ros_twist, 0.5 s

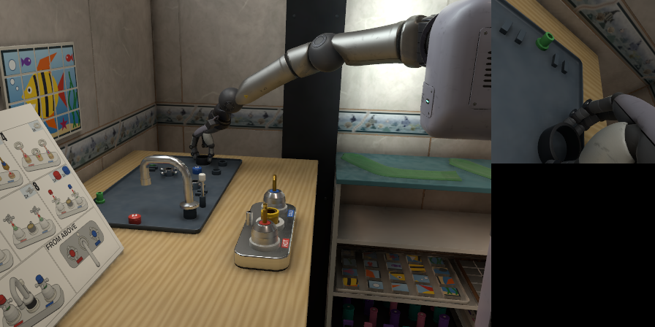R 636 -436 23, 0 0 -100, 88 -47 0, 36, tips 12 15 104, 20 64 105, 5 64 105, -8 34 52. Base. Camera 291 809 396, 17 -94 -29, -98 -18 1

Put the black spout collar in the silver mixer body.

twist: {linear: {x: -0.008, y: 0.015, z: 0.071}, angular: {x: 0.00, y: 0.00, z: -0.02}}
gripper: {position: 0.021}
thumb: {thumb_x: 0.001, thumb_y: 0.001, thumb_z: -0.002}
index: {index_x: 0.000, index_y: 0.000, index_z: 0.000}
middle: {middle_x: 0.000, middle_y: 0.000, middle_z: 0.000}
ring: {ring_x: 0.000, ring_y: 0.001, ring_z: -0.006}
cmd_vel: {linear: {x: 0.000, y: 0.000}, angular: {z: 0.000}}
